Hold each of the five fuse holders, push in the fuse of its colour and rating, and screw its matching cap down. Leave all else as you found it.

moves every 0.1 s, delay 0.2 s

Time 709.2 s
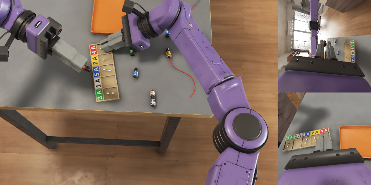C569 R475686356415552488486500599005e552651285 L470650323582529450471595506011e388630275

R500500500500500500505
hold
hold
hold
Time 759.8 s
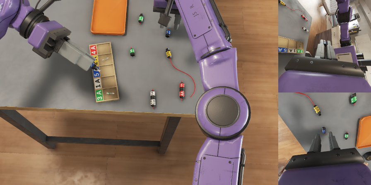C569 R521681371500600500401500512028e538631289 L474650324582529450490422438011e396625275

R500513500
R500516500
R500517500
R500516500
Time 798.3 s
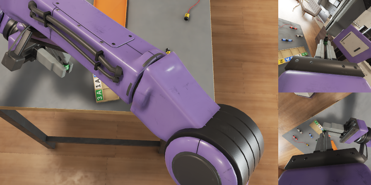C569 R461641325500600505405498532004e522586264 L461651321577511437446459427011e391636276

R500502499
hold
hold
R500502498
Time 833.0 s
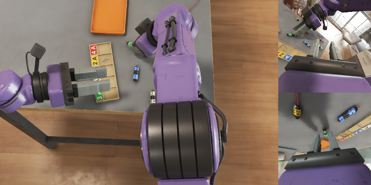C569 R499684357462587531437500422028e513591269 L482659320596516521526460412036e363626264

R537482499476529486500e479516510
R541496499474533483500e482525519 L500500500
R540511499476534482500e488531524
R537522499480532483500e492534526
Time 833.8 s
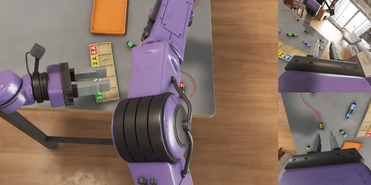C569 R519678356498600502404498471028e505600275 L482659320596516521526460412036e363626264

hold
hold
R500500500
hold
hold
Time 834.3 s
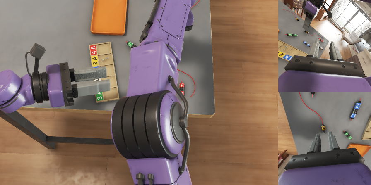C569 R520681356500600500403500474028e504603277 L482659320596516521526460412036e363626264

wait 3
R500504501500501500493
R501508501500503500500
R501513501500504500500
R502516501500504500500
R501517500
R501516500
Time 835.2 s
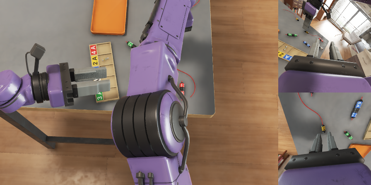C569 R520683357500600500403500476021e504604278 L482659320596516521526460412036e363626264

R500513500
R500510500
R500506500
hold
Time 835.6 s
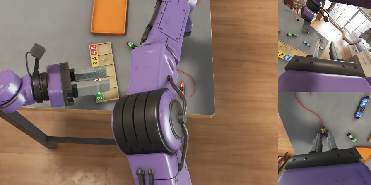C569 R520688357500600500402500478021e504606279 L482659320596516521526460412036e363626264

hold
hold
R500500500500500500479
hold
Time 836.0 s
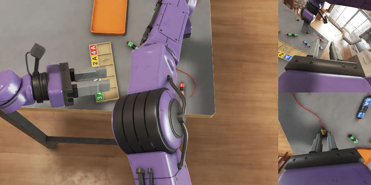C569 R520690357500600500402500478021e504607279 L482659320596516521526460412036e363626264

hold
hold
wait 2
R502489500 L499494501501500500500
R504478500 L498487503
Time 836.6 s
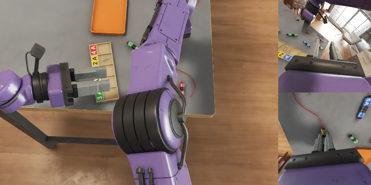C569 R520690357500600500402500478012e504607279 L482659320596516521526460412036e363626264

R508459501 L496478506502499499500
R510444500500500501500e510482491 L495472507503499499500
R512431499501499504500e515477488 L495473507
R510423497502497507500 L495478506502499500500
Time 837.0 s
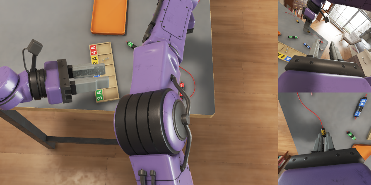C569 R522682357500600500402500478012e505604278 L482655321596516522526461412036e363624263

R506419494505495513500 L497487503
R500419490509492520500
R492427485513489528500
R483438480517487534500e537460459
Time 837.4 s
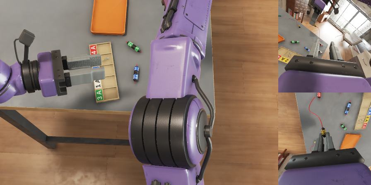C569 R524659356491600504403492475012e511596273 L480649323596515523527463411036e362619262

R476453477520486537500e537464456
R470465476522486538500e537470456
R466477475524487538500e540477458
R463485475525488538500e543484462
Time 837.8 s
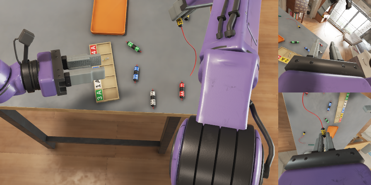C569 R520639350457588518415466459012e522584262 L480648323596515523527463411036e362619261

R459493473526490537500e545490466
R456499472527491537500e549498473
R450505470529493536500e551506482
R446510468528494535500e553515494
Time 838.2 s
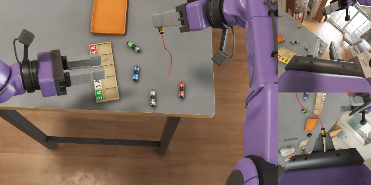C569 R508634342423557530439451438012e534577249 L480648323596515523527463411036e362619261

R445513469525497530500e545518503
R448515472519498523500e534519511
R456514477513500515500e519515513
R465512482507500509500
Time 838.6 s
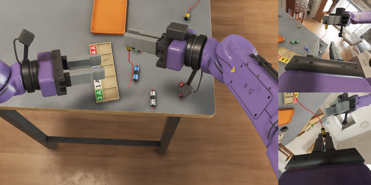C569 R492637333408515535462454420012e550580245 L480648323596515523527463411036e362619261

R475509487
R483507491
R489504494
R493503497
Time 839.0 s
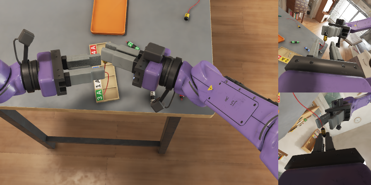C569 R481640327407502536467457416012e555584248 L480649323596515523527463411036e362619261

hold
hold
hold
hold
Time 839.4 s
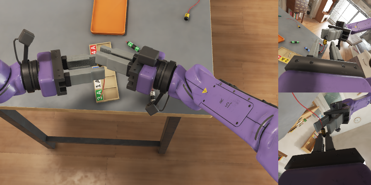C569 R479641326407502536467457416012e554584249 L480649323596515523527463411036e362619261

L500500500501500500464
hold
hold
hold
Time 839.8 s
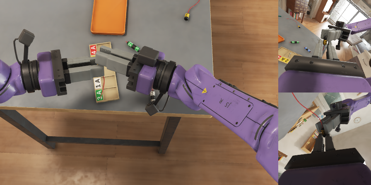C569 R478641326407502536467457416012e554584249 L480649323596515523527464411011e362619261

R499500500500500500500
hold
L500499500500500500500
hold
R500500500
hold
R500500500500500500510
hold
L500500500
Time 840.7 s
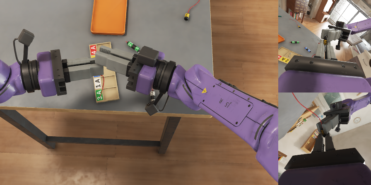C569 R478641326407502536467457416012e554584249 L480648323596515523527464411011e362619261

hold
R502499499500500500507
R510495499499500500500
R519491499495499500500
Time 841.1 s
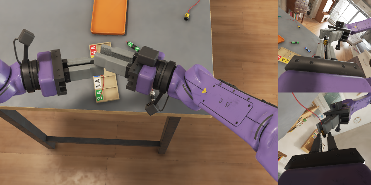C569 R478641326407502536467457416022e554584249 L480648323596515523527464411011e362619262

R526491501485496502500e504497489
R527495505473494503500e502499496
R520504510459492503500e496502509
R512512514449491502500e491506521
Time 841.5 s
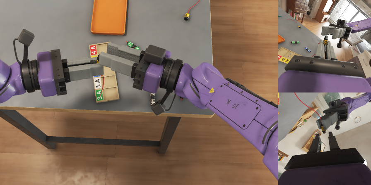C569 R482640326406503535468455417029e556583247 L480649323596515523527464411011e362619262

R504520517442492500500e485509531
R498524518439494499500e481512536
R494528519437496496500e477515539
R491530519436498493500e475519541
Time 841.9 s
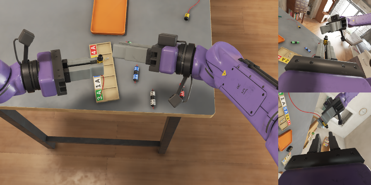C569 R488642330403514521476419447029e553585251 L480648323596515523527464411011e362619261

R489532519436500490500e472522542
R488533519437503487500e471526541
R487534519438505484500e470530540
R485535519439507481500e469535540
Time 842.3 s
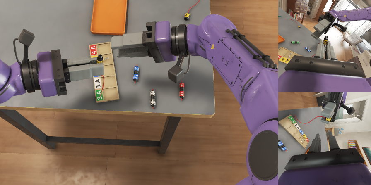C569 R486651336404529502471405509029e546590264 L480648323596515523527464411011e362619261

R485537519441508478500e468540539
R484539519444510477500e469546537
R485540518450511476500
R486539515457510478500
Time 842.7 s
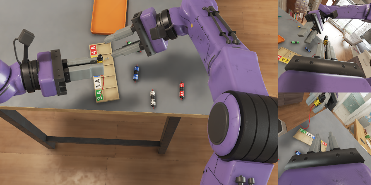C569 R482662342411542483458438566029e536600277 L480648323596515523527464411011e362619261

R490535511469508483500
R493530507480506488500
R497520504
R498510501496502497500
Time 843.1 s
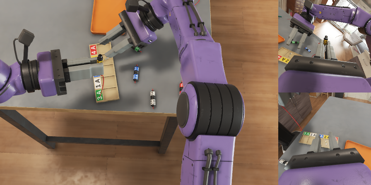C569 R477674347420550467457489589029e528617287 L480649323596515523527464411011e362619261

hold
R500501500
hold
hold
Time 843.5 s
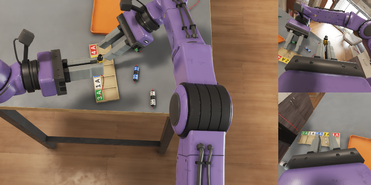C569 R476679348422552465459500591029e526622288 L480648323596515523527464411011e362619261

hold
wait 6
R499503500499504500481
R499506500499507500500
R499511500500509500500
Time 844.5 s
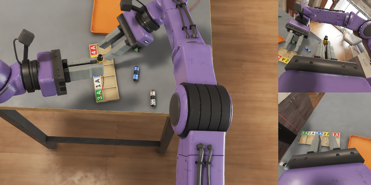C569 R476679348422552465459500591029e526622288 L480648323596515523527464411011e362619261

R500513500500509500500
R501514500
R501513500
R501512500
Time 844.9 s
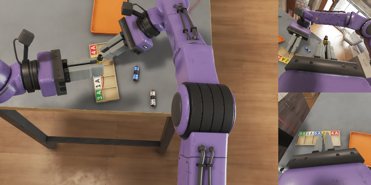C569 R476682348419552472468500595009e527619288 L480648323596515523527464411011e362619261

R500510500
hold
hold
hold
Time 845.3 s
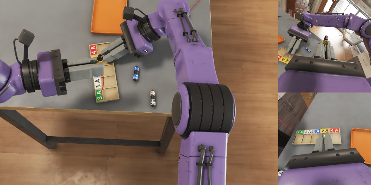C569 R476686348419552474469500595009e527620288 L480648323596515523527464411011e362619261

hold
R500501499
R500499499
hold
R500499498
R500500497
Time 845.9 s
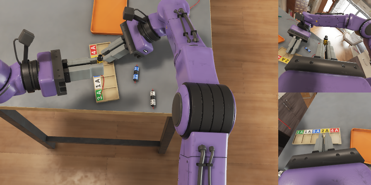C569 R476686348418552474469500595009e527620288 L480649323596515523527464411011e362619262

R500501498
R500502499
R500503500
hold
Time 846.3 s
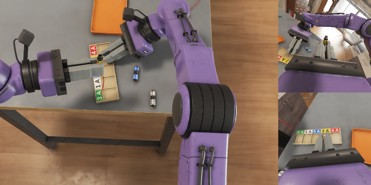C569 R476686347419552474469500595009e527619288 L480648323596515523527464411011e362619261

hold
hold
R500501500500500500497
hold
R500501500500500500497
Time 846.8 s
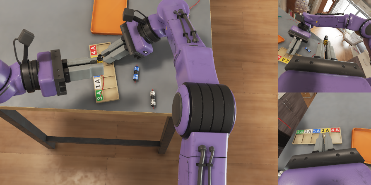C569 R476686347419552474469500595009e527619288 L480648323596515523527464411011e362619261

hold
hold
R500501500500500500505
hold
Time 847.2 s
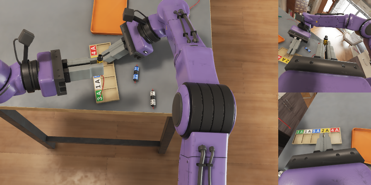C569 R476686347418552474469500595004e527619288 L480648323596515523527464411011e362619261

hold
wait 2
R500491500501500499500
R500479499502499499500e498483493
R501460498508497499500e497468487
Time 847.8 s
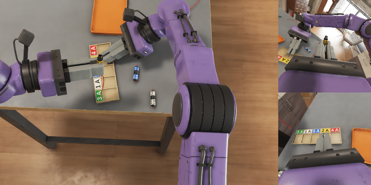C569 R476686347418551474469500595004e527619288 L480648323596515523527464411011e362619261

R502445494516492498500e496456480
R504433490529485496500e494443470
R506428486539478494500e491437460
R507427483548471492500
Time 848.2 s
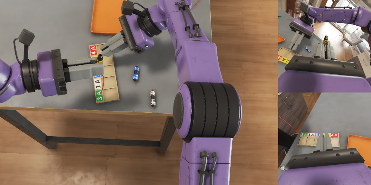C569 R477674347420555476465491593004e527612285 L480649323596515523527464411011e362619262

R508429481552465490500
R508434479552460487500
R508439478551456484500
R508446476548453482500e480464446
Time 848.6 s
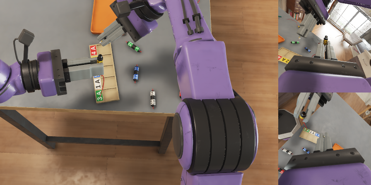C569 R479652342431571486438453564004e524592271 L480648323596515523527464411011e362619262

R507454475545452480500
R505469473539454480500
R503484472532459481500
R500500475521471486500
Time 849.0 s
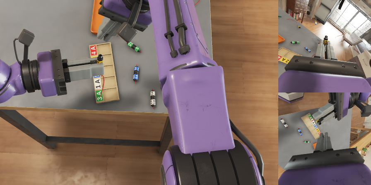C569 R481635334451587499413451498004e518579254 L480649323596515523527464411011e362619262

R499511481511483491500
R499512489
hold
hold
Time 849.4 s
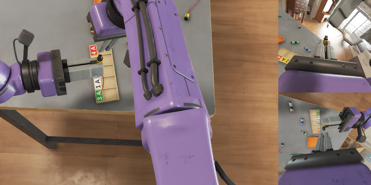C569 R481634327463593507413469461004e514574241 L480648323596515523527464411011e362619262

hold
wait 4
R500502499500500501500
R499504498
R499506497
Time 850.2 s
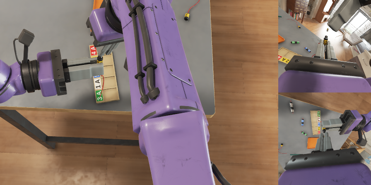C569 R481636326464593507414469460004e513574240 L480648323596515523527464411011e362619262

R499506497
R499505497
R499505497
R499504498
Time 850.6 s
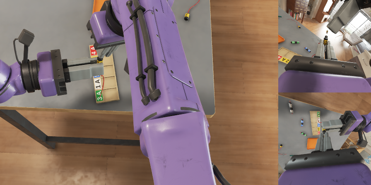C569 R481637325463593507414469460004e513573240 L480648323596515523527464411011e362619262

R500504498
R500503498
hold
hold
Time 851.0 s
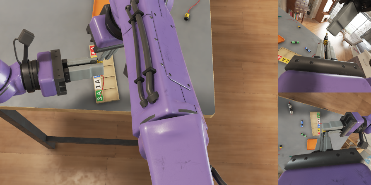C569 R481639325463593507414469460004e513573239 L480649323596515523527464411011e362619262

hold
hold
R500502499
R500505498
R499507497
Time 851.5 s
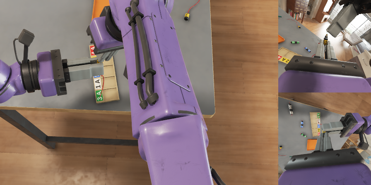C569 R481639324463593507414469460004e513573239 L480648323596515523527464411011e362619262

R499509496
R499510496
R498510495500500500500e508499500
R498509496e512499501
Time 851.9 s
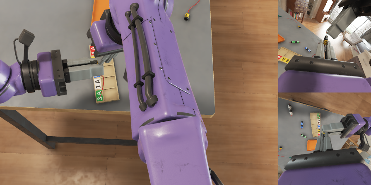C569 R481641324463593507414469460004e513573238 L480649323596515523527464411011e362619262

R498508496e513499502
hold
hold
hold
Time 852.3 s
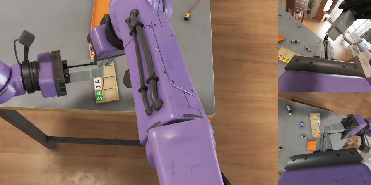C569 R481643323463592508414469460004e516573238 L480650323596516523527464411011e362619261

hold
R500501500
R501497501498499500510
R501496501499500500509
R501494503499500500514
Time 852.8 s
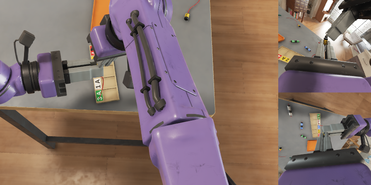C569 R481643323463592508414469460009e517573238 L480649323596515523527464411011e362619261

R502489506
R505481512500501499500
R516477526500504498500
R528478541500508496500
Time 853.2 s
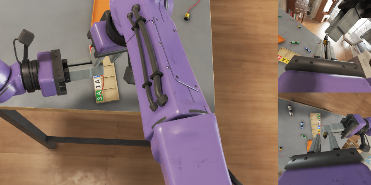C569 R481640324463593507414468460028e517573239 L480648323596515523527464411011e362619262

R541492554499513493500
R550508561499517491500
R555524563500520489500
R556534562501521489500
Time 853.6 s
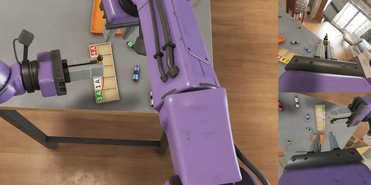C569 R488635334467594509410471466028e518575246 L480648323596515523527464411011e362619261

R556541560502522489500
R555545558503522489500
R555548557504522490500
R554551556504521490500
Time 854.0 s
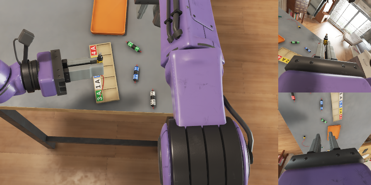C569 R507645356482597515402483490028e518584262 L480648323596515523527464411011e362619261

R553553554505521491500
R551555551505520491500
R545555546505518492500
R538552539505515493500
